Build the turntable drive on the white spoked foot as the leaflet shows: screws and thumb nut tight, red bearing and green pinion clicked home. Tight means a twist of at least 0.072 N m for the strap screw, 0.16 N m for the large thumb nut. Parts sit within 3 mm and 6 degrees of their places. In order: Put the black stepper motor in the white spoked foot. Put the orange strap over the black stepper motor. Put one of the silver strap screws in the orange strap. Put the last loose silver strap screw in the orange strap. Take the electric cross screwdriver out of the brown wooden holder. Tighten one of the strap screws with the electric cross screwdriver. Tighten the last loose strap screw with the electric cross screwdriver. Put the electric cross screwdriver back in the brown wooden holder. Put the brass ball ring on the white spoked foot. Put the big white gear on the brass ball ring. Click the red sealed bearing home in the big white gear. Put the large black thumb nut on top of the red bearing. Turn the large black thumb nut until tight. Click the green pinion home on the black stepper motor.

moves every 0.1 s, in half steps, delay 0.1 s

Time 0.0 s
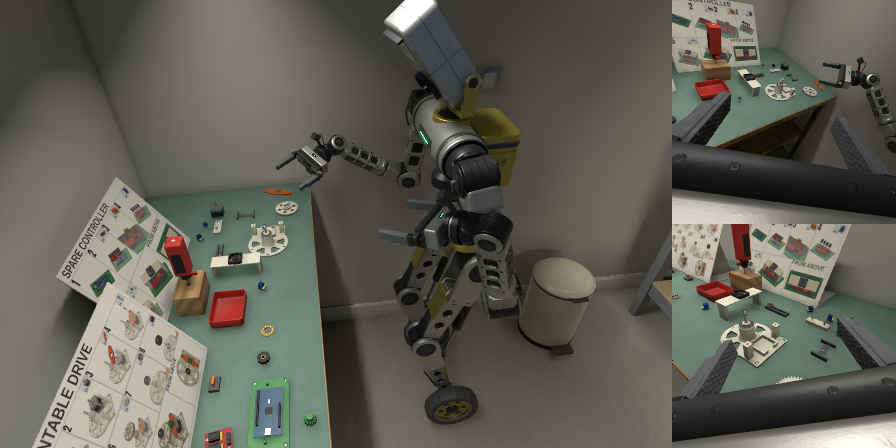C538 R447691558425518436434471569110e553712589 L523647441423525558560496580110e586701426

hold
R500498500
R496492498503500504500
R488478496508500511500
R481464492513498518500e476494515
R478448490518498526500e468490521
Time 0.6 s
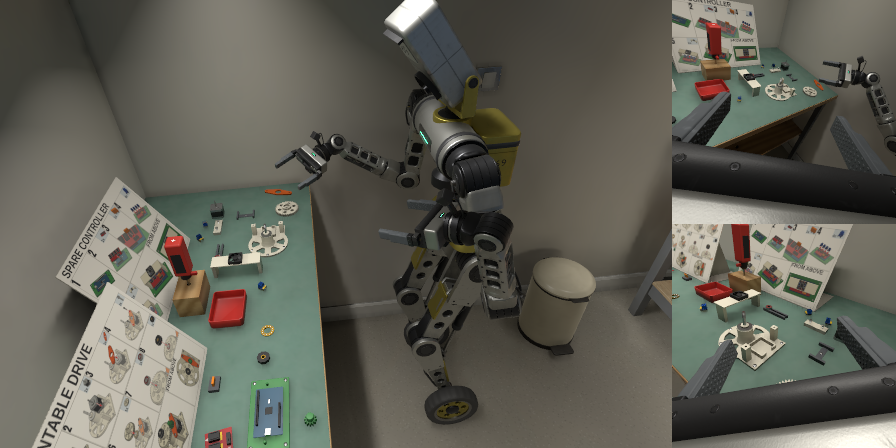C538 R446688558425517436435467568110e552712589 L523647441423525558560496580110e586701426

R474434489521498532500e460488524
R473420483527498539500e454484527
R471408482534500547500e447478531
R469396481542504557500e442472532
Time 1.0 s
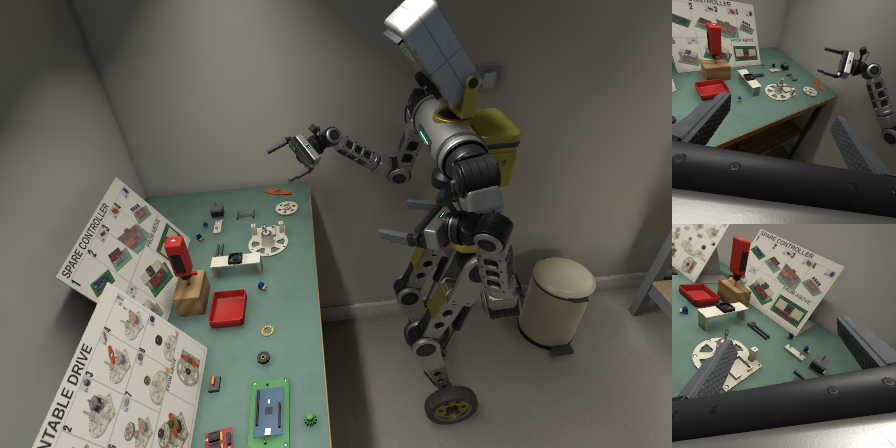C538 R440675555423509437445442559110e543709594 L523647441423525558560496580110e586701426

R469386481551508566500e436466534
R471378482563514577500e435458536
R475378484574522587500e439454533
R480388487579528590500e448456529
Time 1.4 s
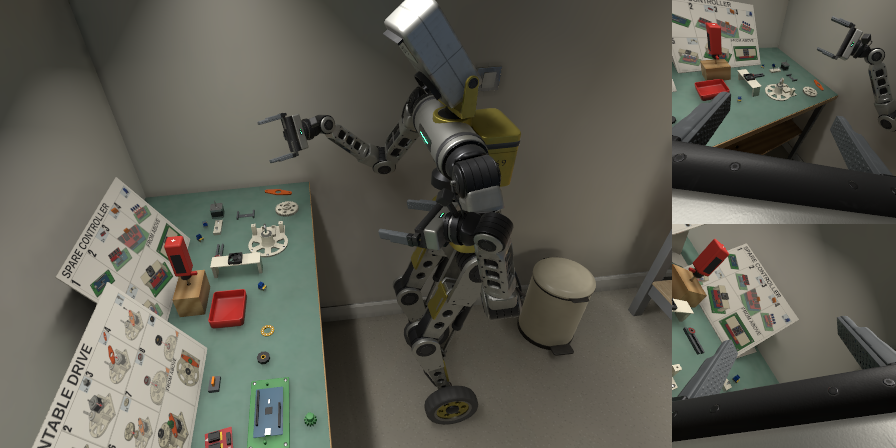C538 R434654552419496442478409536110e529702601 L523647441423525558559496580110e586701426

R498502504500500500500
hold
hold
hold
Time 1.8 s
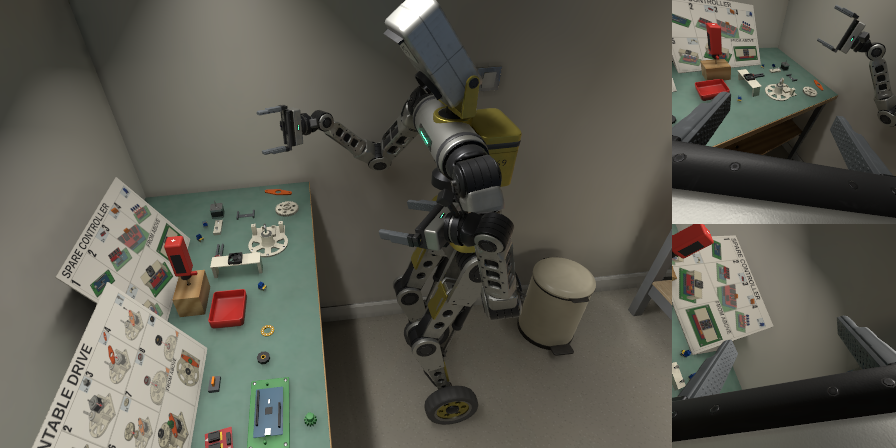C538 R433645550418489444500402520110e527700603 L523647440423525558560496580110e586701426

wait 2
Re501508480
Re500516457
Re500520445
Re499518443
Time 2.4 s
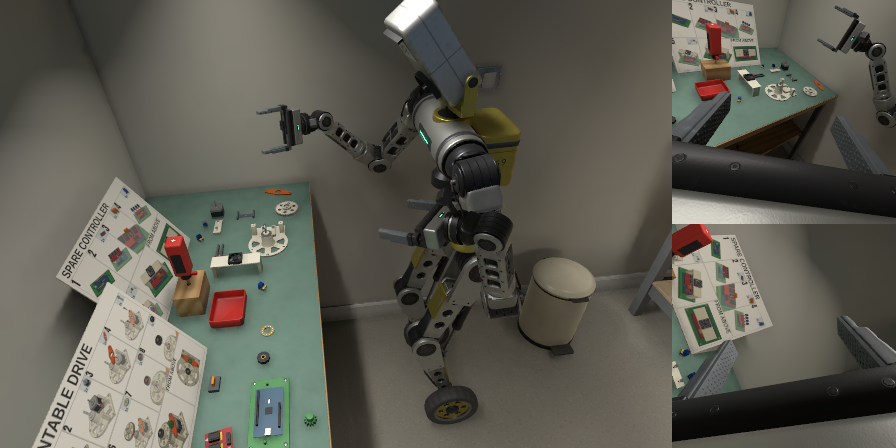C538 R432645551418489444500402520110e527701598 L523647441423525558560496580110e586701426

Re499514447
R500500500
hold
hold
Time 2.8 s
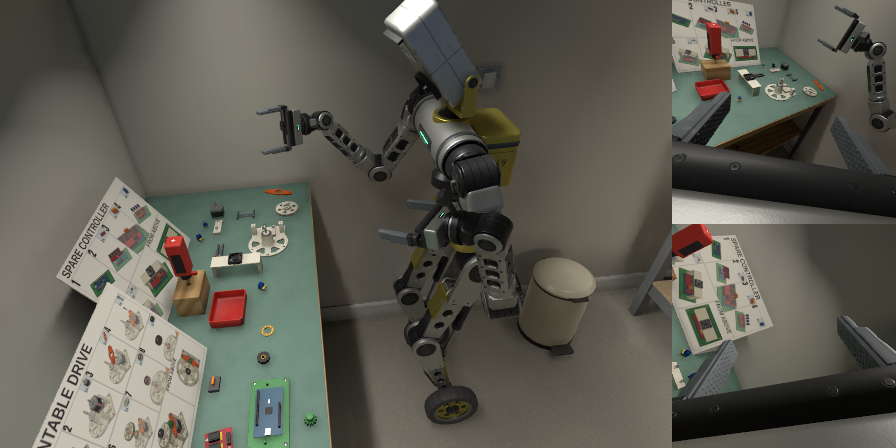C538 R433645550418489444500402520110e526704589 L523647441423525558560496580110e586701426

hold
R500494500e501494498 L500494500e500494500
R500480500e501480498 L500480500e500480500
R500466500e501466498 L500466500e500466500
R500462500e503460499 L500462500e501462503
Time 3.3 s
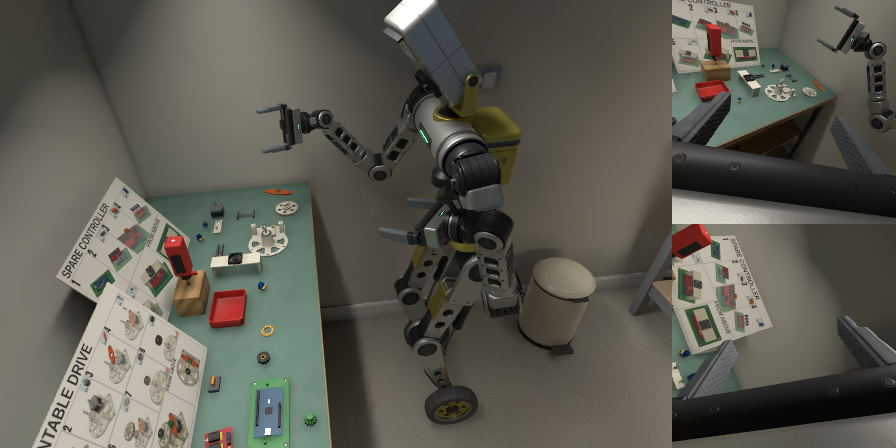C538 R433643550418489444500402520110e526702588 L523645441423525558560496580110e586699425

R500468500e502468501 L500468500e501468503
R500484500e502482501 L500484500e499484502
Le500496500
hold
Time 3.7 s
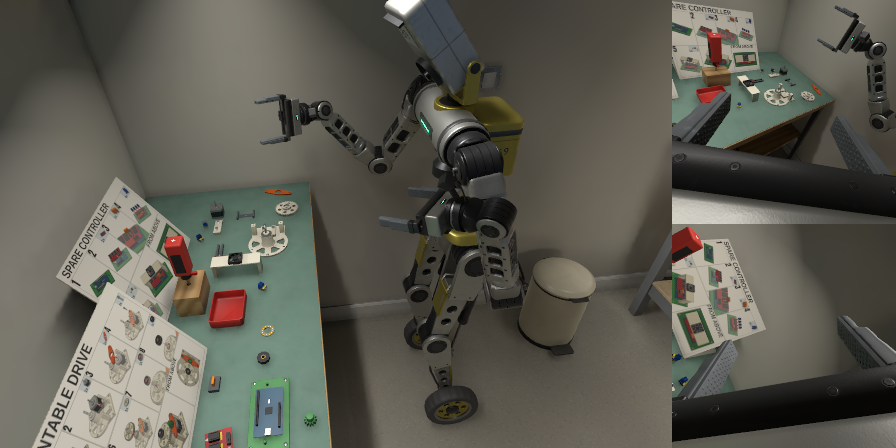C538 R433637550418489444500402520110e527695588 L523639441423525558560496580110e586692426

hold
hold
hold
B501500504
B503500512
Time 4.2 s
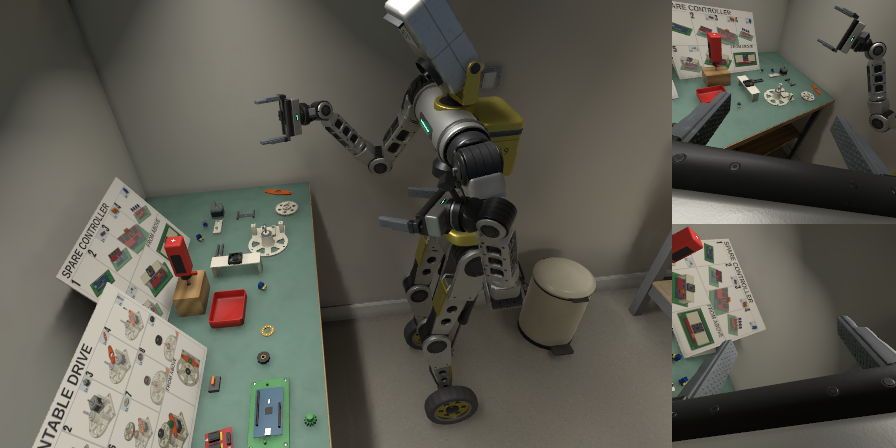C538 R433637550418489444500402520110e526696588 L523639441423525558560496580110e586692426

B505500521
R499500497 B507500531
B510500541
L501500498 B512501549
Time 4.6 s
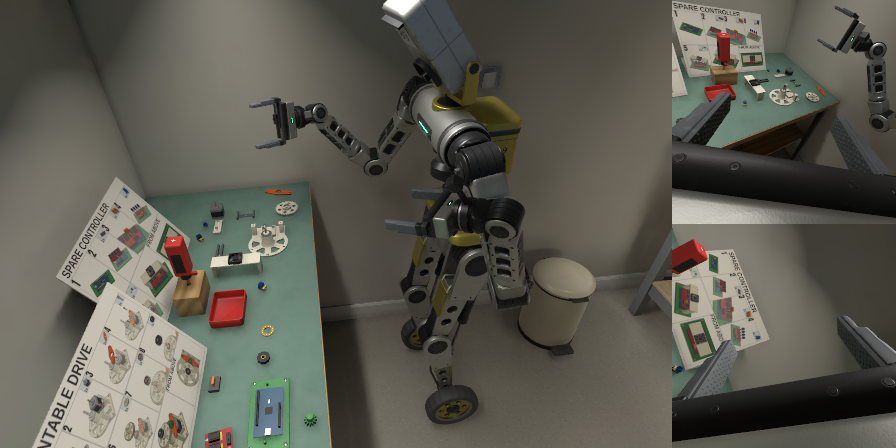C538 R429637541421489440498402520110e521696585 L526639437419525554555496584110e590692426

B513501556
R499500497 B515501563
L502500501 B516501569
L500500500 B517501573
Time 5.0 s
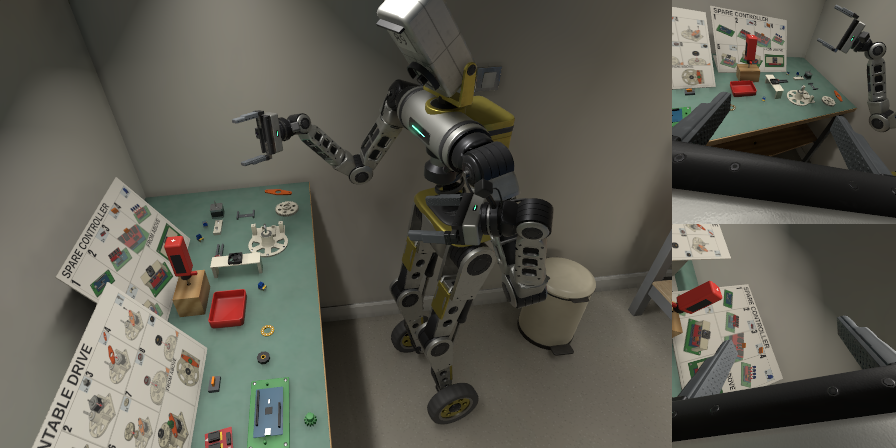C538 R423636515432489427495402519110e505696573 L535639428411525539540496592110e600692428

R501500498 B518501577
B519501579
B519502580
B519502580
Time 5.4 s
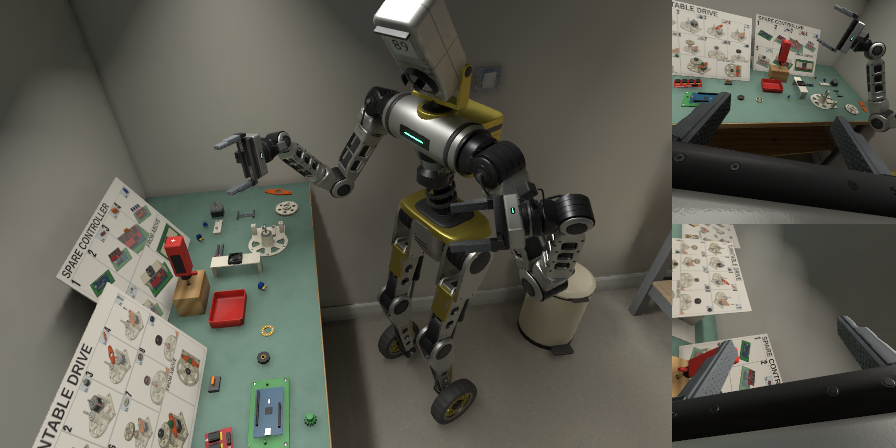C538 R421636477451489414491402518110e488696553 L550639419405525518518496598110e613692434

B518501579
B517501575
B517501571
B516501566
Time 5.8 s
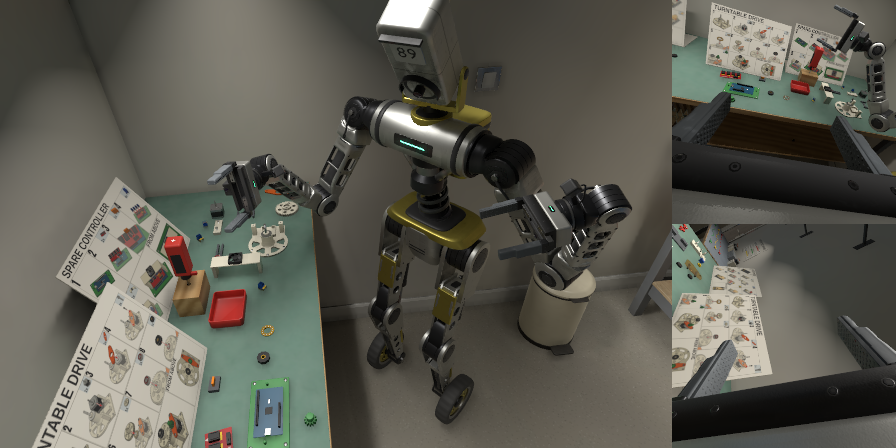C538 R428636439473489404487402515110e475696528 L568639414403525495494496600110e625692443

B514501561
R499500502 B512501554
B511500545
R499500502 B509500536
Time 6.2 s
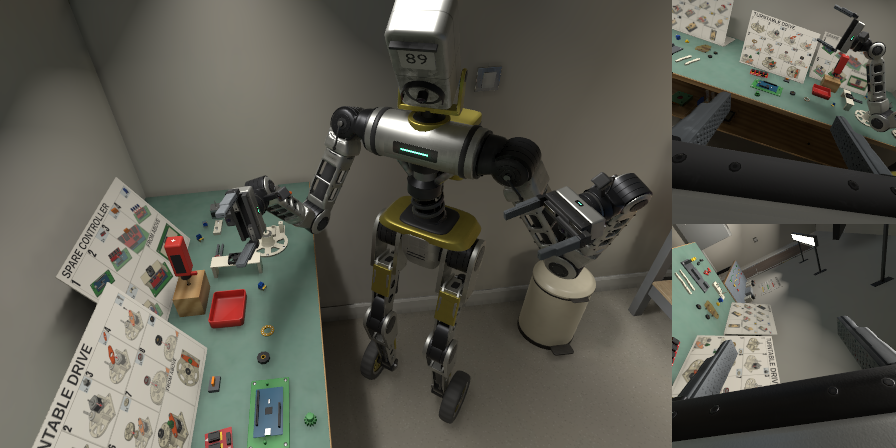C538 R440636411491489401484402512110e470696507 L582639412406525477475496597110e633692451

B506500528
L498500499 B504500518
R501498503 B502500508
R496500503
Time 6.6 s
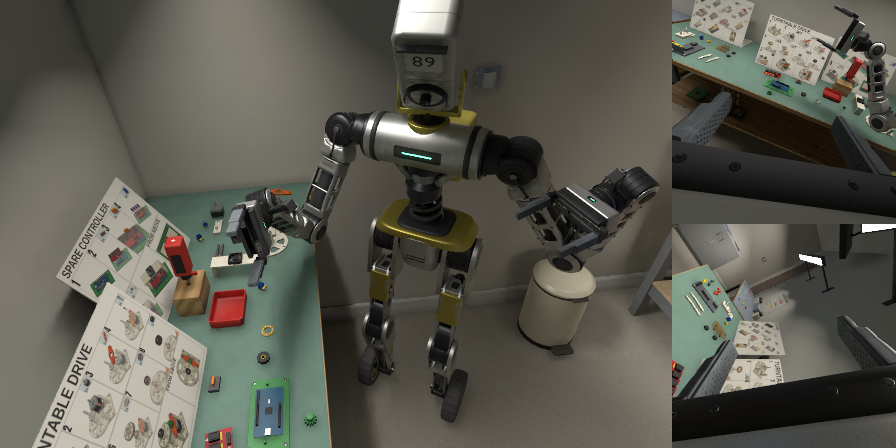C538 R447636398500489401483402511110e468696498 L589639412408525469467496594110e636692456

hold
hold
hold
hold
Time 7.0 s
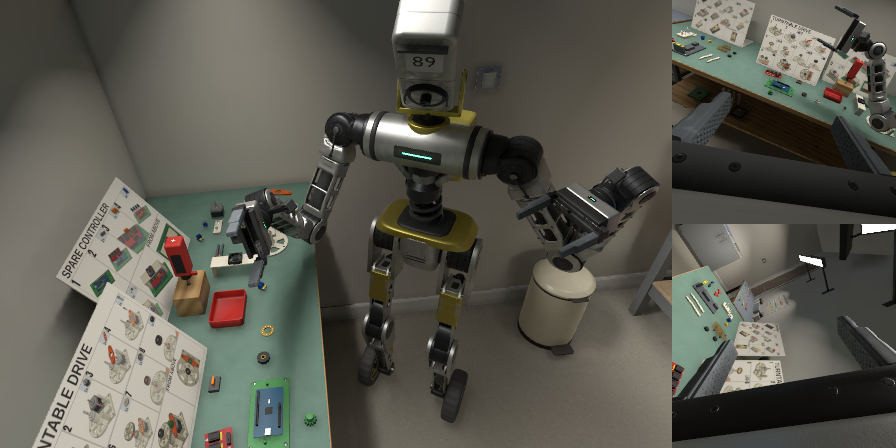C538 R447636398500489401483402511110e468695498 L589639412408525469467496594110e636692456

hold
R496496498498502504500
R493492496498506508500
R492490494497510514500e495496497
R490484493494512520500e491496500
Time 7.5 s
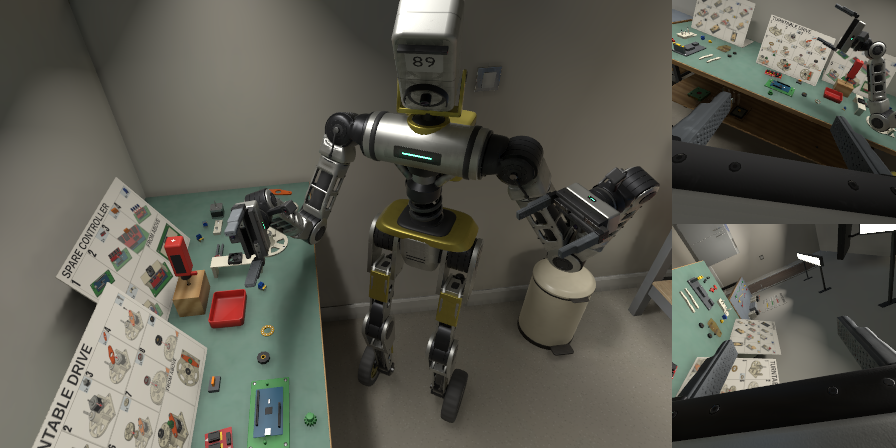C538 R446636398498488401486402512110e468695497 L589639412408525468467496594110e636692456

R487478491492516523500e490494497
R487474491492518528500e489494494
R489466492488522535500e488492496
R492458494487524541500e487492495
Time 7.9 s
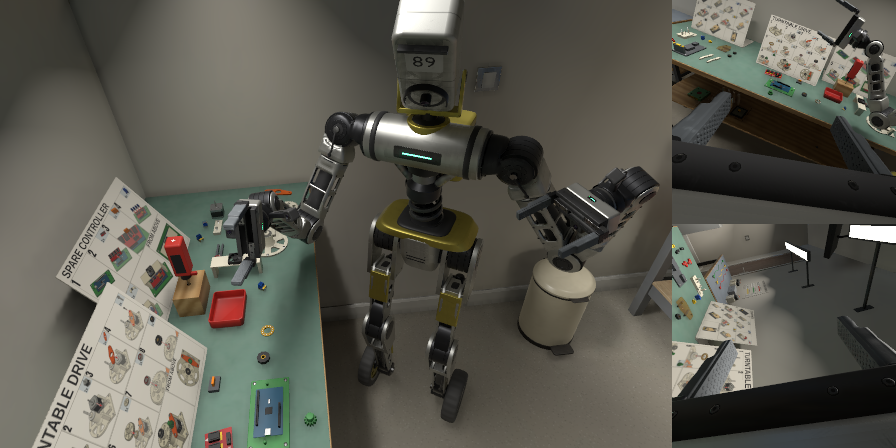C538 R444630396488481403509402518110e466694496 L589639412408525468467496594110e636692456

R497454496486524547500e485490494
R506448497483524552500e485490494
R519442499480524558500e483488493
R533438502479524564500e481486492
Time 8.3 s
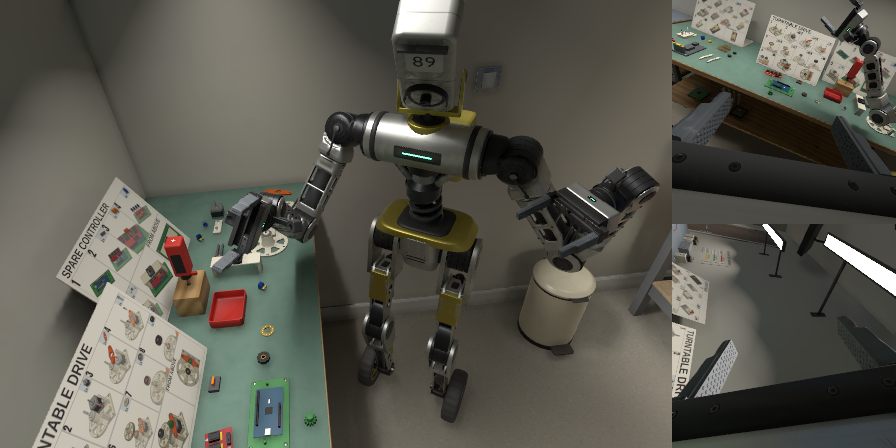C538 R444619395481463409548415524110e462692495 L589639412408525468467496594110e636692456

R547438505478522570500e481484492
R564442507475522575500e480484494
R582452508475520580500e479484493
R601466506475516584500e479482493
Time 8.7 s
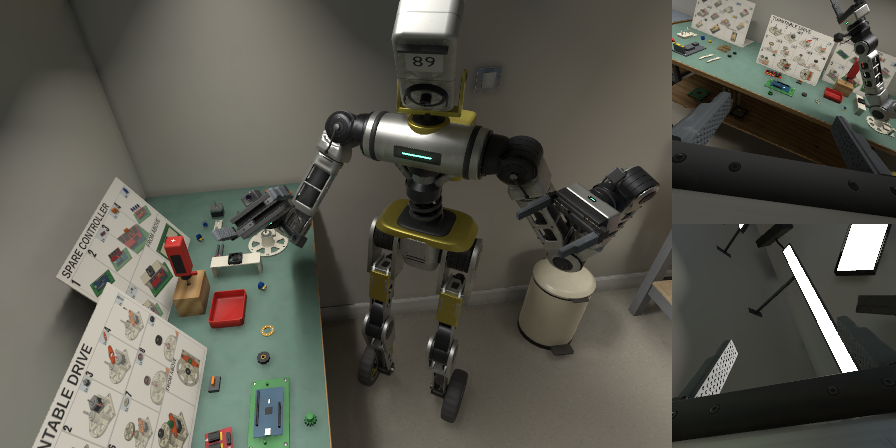C538 R456607396493441420588458524110e458688493 L589639412408525468467496594110e636692456

R616480508475512589500
R628502507478510592500
R630528506477508594500e478480495
R631554505478506597500e480480494
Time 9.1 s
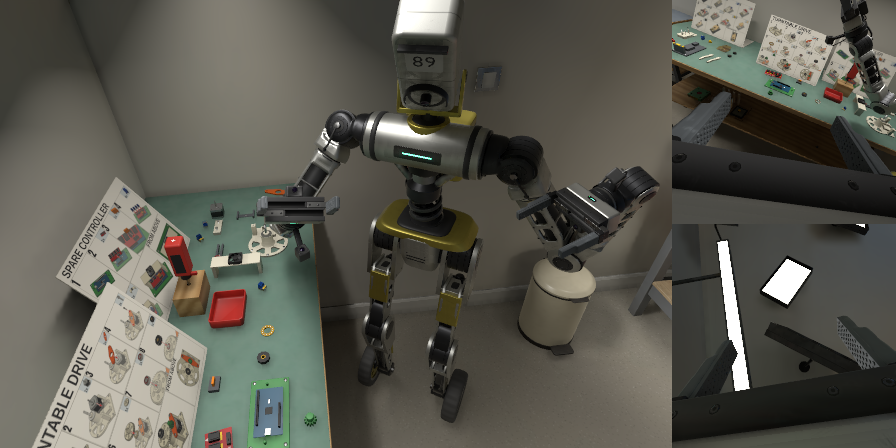C538 R482604397530435431595527516110e453684492 L589639412408525468467496594110e636692456

R625580504481502599500e480478496
R610598507482500601500e476476498
R587608515481500603500e470472505
R559608525477502606500e462466511
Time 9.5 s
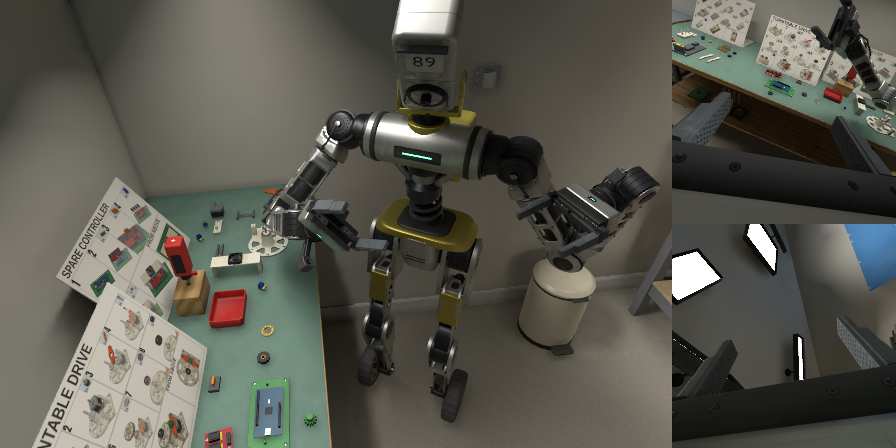C538 R508623399569463438550586506110e449680491 L589639412408525468467496594110e636692456

R529606531473502606500e459462517
R501606528474502604500e460460519
R477602522478502600500e464460521
R457594516483502595500e466462521
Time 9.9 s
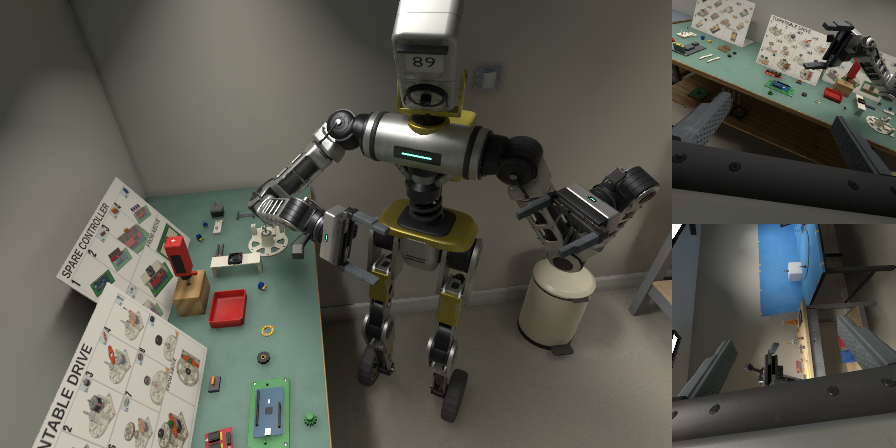C538 R512646405578513439474596487110e441673495 L589639412408525468467496594110e636692456

R441584514487504588500e471466521
R428572511489506580500e475468521
R423558509492506575500e478470520
R421542508494506567500e482472517
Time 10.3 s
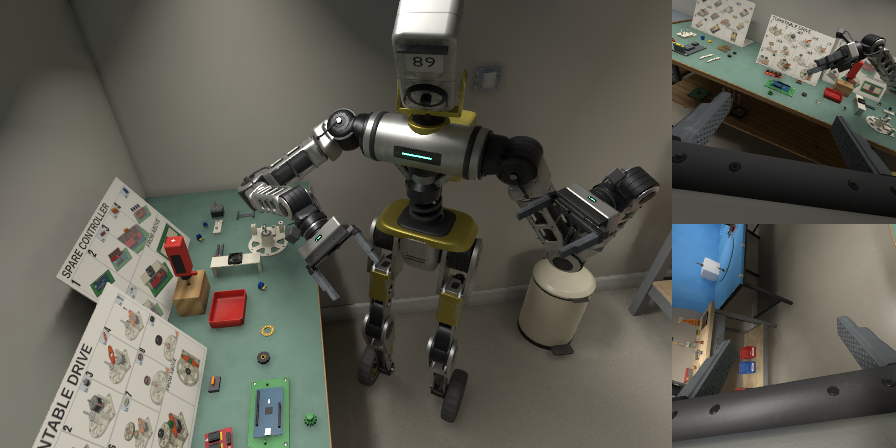C538 R501662407558547434426564481110e434665500 L589639412408525469467496594110e636692456

R423532509496508559500e483476518
R427522509495508552500e486480517
R436514509497506544500
R446506507499506536500
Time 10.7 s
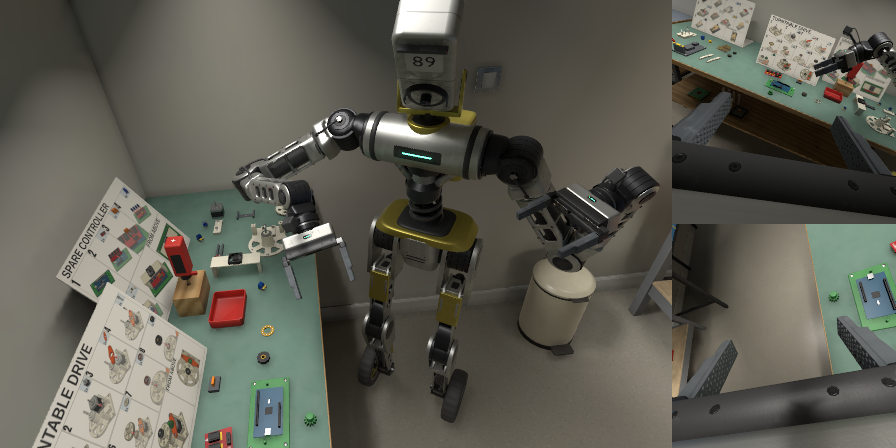C538 R484669409528564429404523483110e431660504 L589639412408525469467496594110e636692456

R458502507499506527500
R470502505499504518500
R482502504499502511500
R493500501
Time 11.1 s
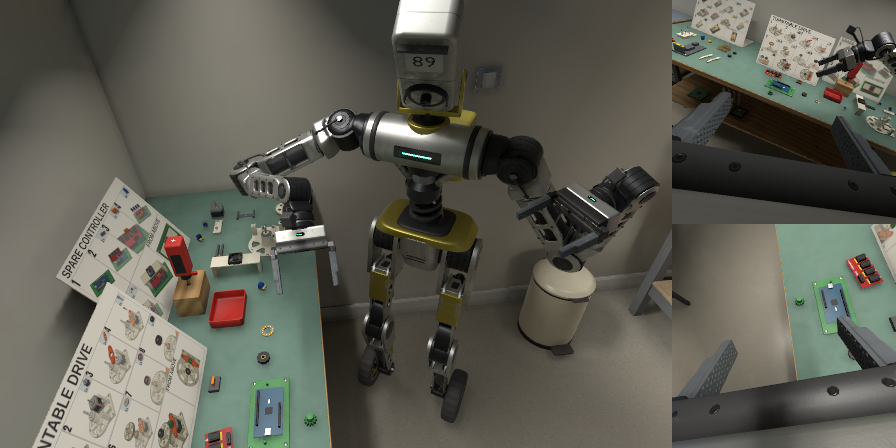C538 R474670411510568427401501487110e429657506 L589639412408525468467496594110e636692456

hold
hold
hold
B506500503
B520500509
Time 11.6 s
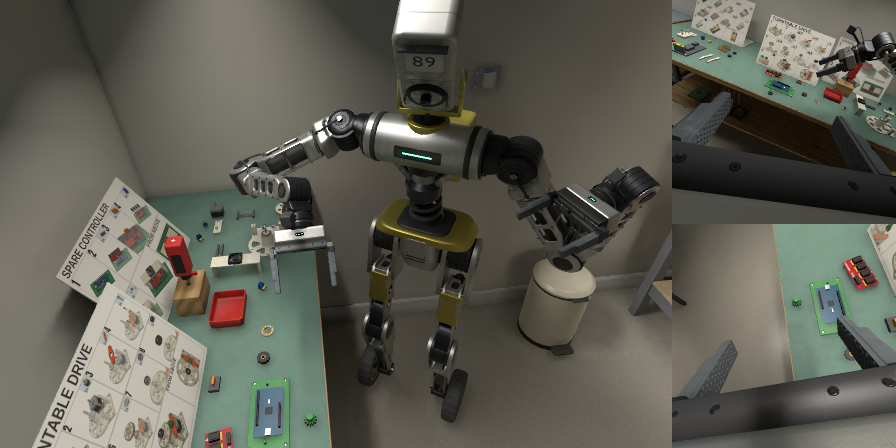C538 R473670411510568427401500487110e429657507 L589639412408525468467496594110e636692456

B535500515
B548501521
R497502496502500501500 B555501524
R501500498 B556501525
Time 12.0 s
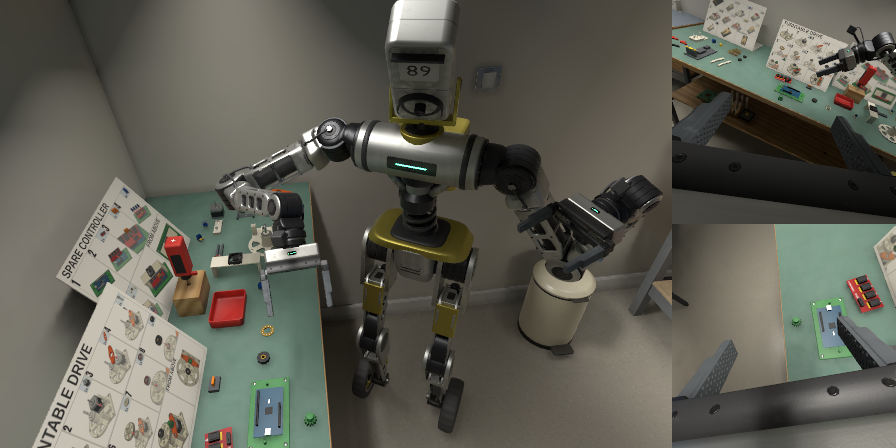C538 R471670392513568428402500482110e423657490 L586639399410525464462496592110e632692448

B551501523
B541501519
B528501513
B512501505
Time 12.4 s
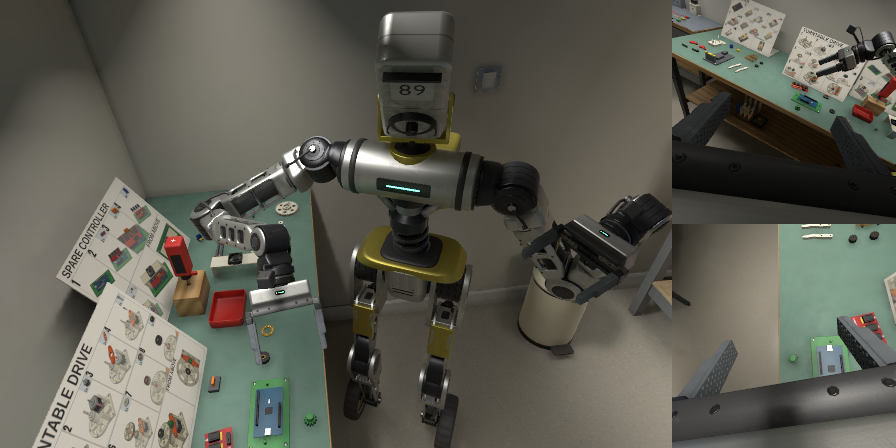C538 R469671368518569429403500476110e414656460 L583639382413525458456496590110e626692433

R500498504 B501500498
B498500492
B499500487
B500500482
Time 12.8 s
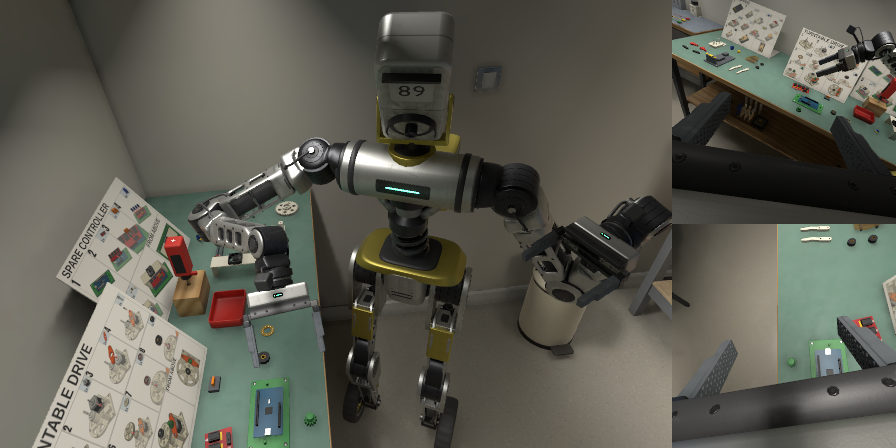C538 R468670368517568429403500477110e413656457 L582639382412525459457496590110e625692430

B500500476
B501500471
R499500502 B501500465
L498500499 B500500460
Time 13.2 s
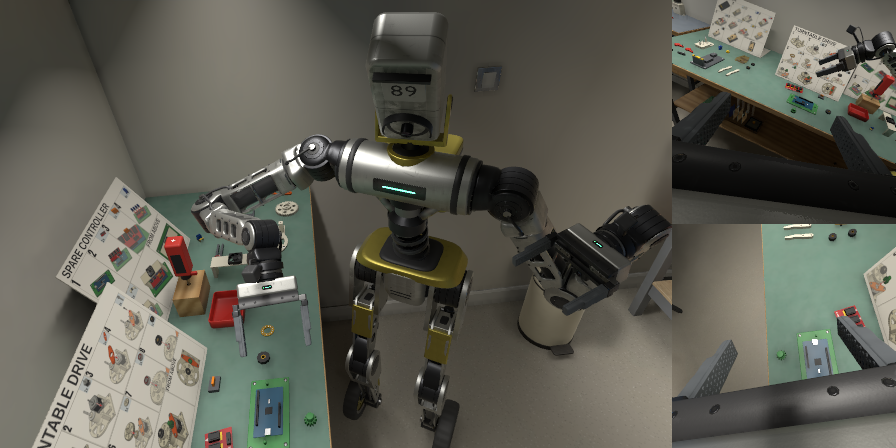C538 R460670373511568428401500484110e413656466 L575639378409525466464496593110e622692424

L498500499 B500500455
B500500451
B500500447
B500500442
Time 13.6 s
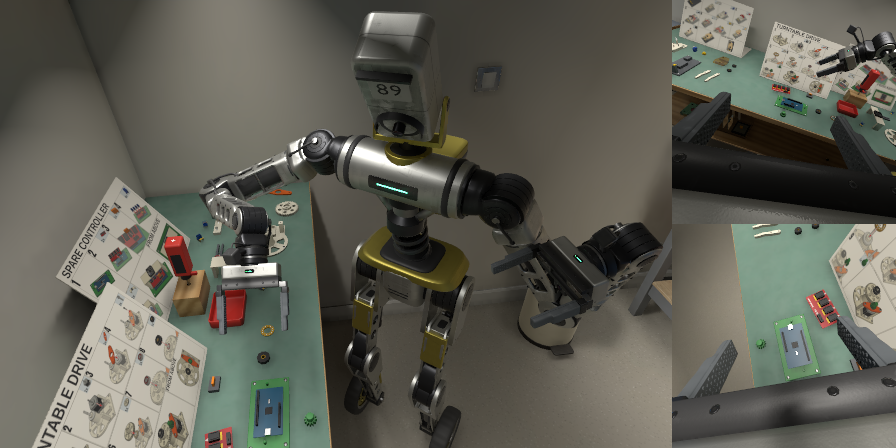C538 R447670385501568427400500498110e414656483 L562639373405525479478496597110e616692413

R499500502500502500500 B500500438
B500500434
B500500431
B500500427
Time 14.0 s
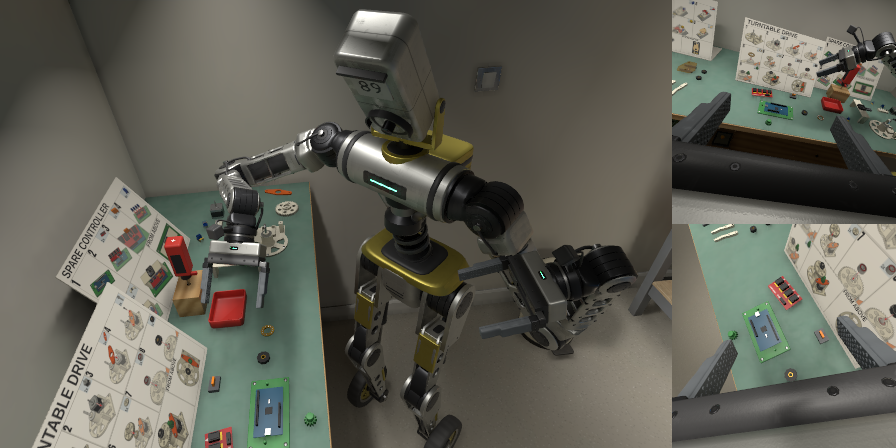C538 R434670402488568428401500516110e419656506 L546639370403525495494496600110e604692400

L499500502 B500500425
B500500422
L500500500 B500500420
B500500418
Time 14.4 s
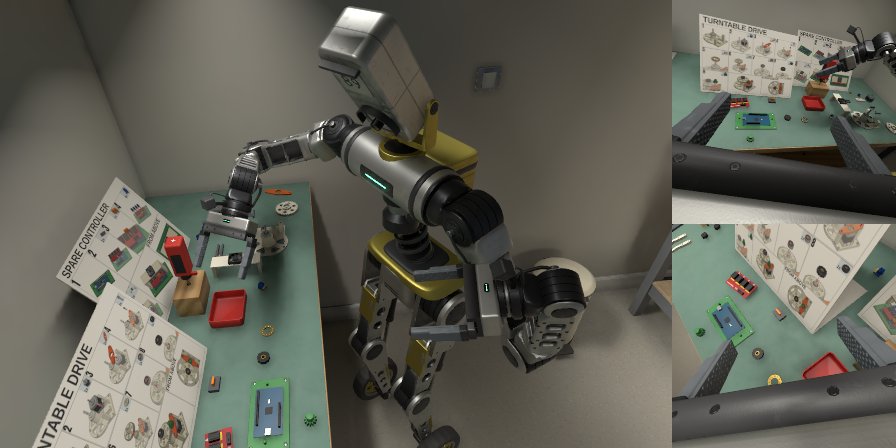C538 R421670430470568433409500541110e430656531 L520639372405525520520496598110e586692386

B500500417
B500500416
B500500415
B500500414
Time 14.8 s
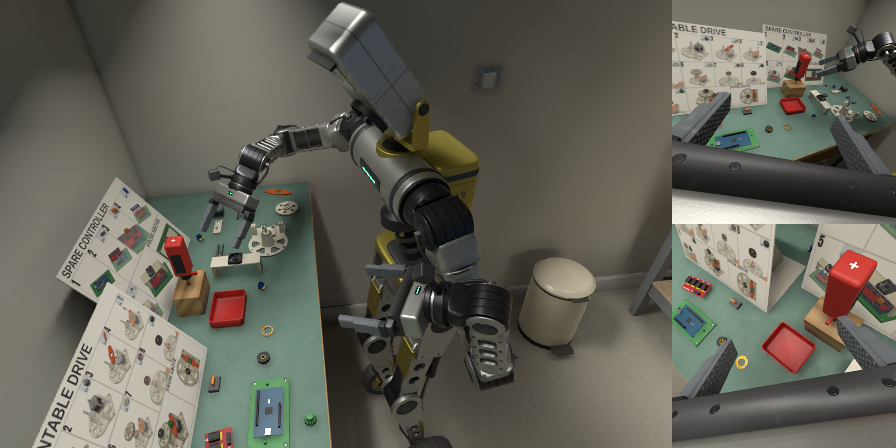C538 R415670461454568443422500563110e449656556 L496639379413525544544496590110e564692376

B500500414
B500500415
B500500416
B500500417
